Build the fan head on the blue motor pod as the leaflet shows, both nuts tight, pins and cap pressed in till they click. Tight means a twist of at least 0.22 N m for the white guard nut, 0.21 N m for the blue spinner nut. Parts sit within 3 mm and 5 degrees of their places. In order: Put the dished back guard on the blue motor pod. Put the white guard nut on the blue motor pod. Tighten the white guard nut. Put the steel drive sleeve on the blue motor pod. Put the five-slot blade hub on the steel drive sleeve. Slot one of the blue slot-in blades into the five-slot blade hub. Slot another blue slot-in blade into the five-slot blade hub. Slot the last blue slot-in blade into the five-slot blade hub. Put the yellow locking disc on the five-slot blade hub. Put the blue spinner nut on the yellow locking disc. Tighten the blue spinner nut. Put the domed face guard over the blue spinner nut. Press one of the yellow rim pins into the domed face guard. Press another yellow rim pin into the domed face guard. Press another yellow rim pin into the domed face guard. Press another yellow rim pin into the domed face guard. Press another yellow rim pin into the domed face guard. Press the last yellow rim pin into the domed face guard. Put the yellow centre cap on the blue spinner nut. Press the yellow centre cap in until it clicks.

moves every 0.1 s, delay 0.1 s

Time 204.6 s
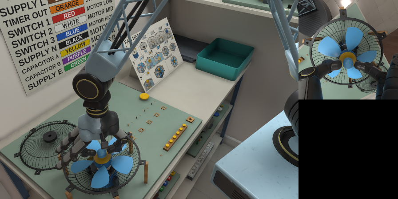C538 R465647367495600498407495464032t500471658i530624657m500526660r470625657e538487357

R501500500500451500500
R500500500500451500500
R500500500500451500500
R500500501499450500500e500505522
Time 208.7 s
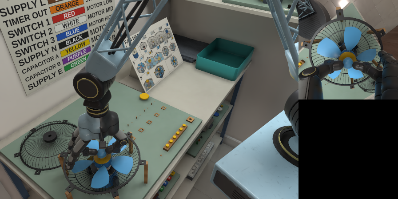C538 R465647368495600498400495496022t500476657i530596676m500521659r470595676e538488352

R501501499501549500500e496503467
R501501499500549500500
R501501500500549500500
R501501500500549499500
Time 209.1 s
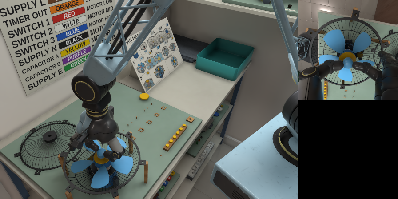C538 R465647367495600502418495557022t500476657i530596676m500521659r470595676e537488343

R501501499501549499500
R501502499501549500500e493511467
R501502500500549500500
R501501500500549500500
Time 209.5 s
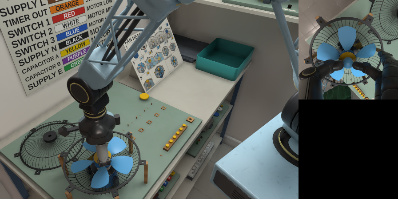C538 R465647367498600504478496597022t500476657i530596676m500521659r470595676e535492330

R500502500500549499500
R500502500500549499500
R501502500500550500500e491517470
R501502500501551500500
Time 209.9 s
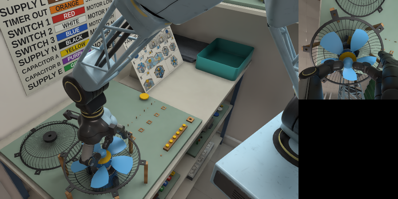C538 R465647367502600503549497587022t500476657i530596676m500521659r470595676e532497319

R501502500501551499500
R501502500500551499500
R501502500500550500500
R501502500500549500500
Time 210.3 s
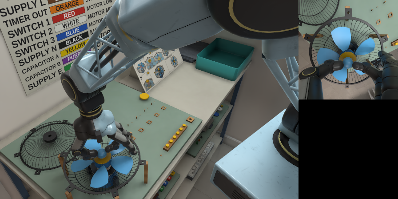C538 R465648367504600500596496529022t500476657i530596676m500521659r470595676e529504308

R501502500500543500500
R501502500500536499500e494516484
R501502500500522499500
R501502500500509499500
